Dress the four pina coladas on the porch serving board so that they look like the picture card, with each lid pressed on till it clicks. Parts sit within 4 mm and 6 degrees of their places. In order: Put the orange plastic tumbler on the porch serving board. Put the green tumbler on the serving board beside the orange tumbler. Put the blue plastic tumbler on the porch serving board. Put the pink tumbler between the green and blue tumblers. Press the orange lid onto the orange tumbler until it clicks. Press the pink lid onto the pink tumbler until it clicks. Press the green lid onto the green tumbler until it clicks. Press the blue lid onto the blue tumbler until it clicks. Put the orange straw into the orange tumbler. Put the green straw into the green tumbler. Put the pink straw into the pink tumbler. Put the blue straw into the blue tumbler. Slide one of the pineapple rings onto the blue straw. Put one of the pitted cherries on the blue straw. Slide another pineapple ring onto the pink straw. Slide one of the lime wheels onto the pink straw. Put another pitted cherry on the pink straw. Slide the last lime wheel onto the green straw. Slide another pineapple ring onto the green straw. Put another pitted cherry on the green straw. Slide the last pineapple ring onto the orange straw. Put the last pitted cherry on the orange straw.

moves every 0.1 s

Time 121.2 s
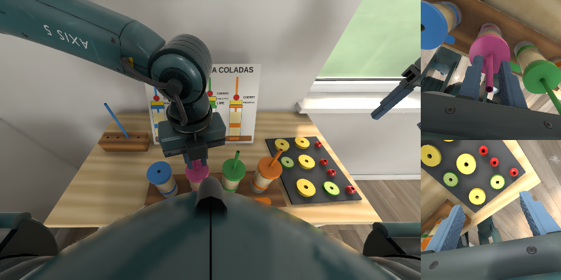C549 R605552309500600500591500458072e636531249 L495572293500600500596500526022e423495298 E500550

L500466500e494486489
L496461502e489488487
L489462507e483492486
L478469515499500500500e475499486
L466480523e466508487
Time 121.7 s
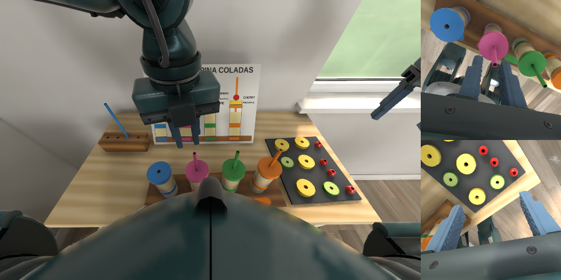C549 R605552309500600500591500458072e636531249 L490554296500600500596500526022e415491291 E500550

L458491528e463515488
L455499530e463518488
L454503531e467519487
L454505530e470520487
L455506530e474519487
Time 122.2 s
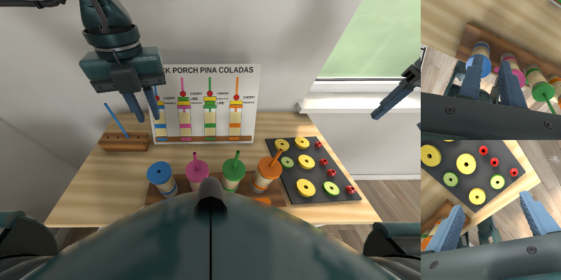C549 R605552309500600500591500458072e636531249 L466552312501600500596499526022e396500284 E500550

L455506531e478517488
L455506531e481516489
L455506530e484515490
L454506530e487513491
L455505531
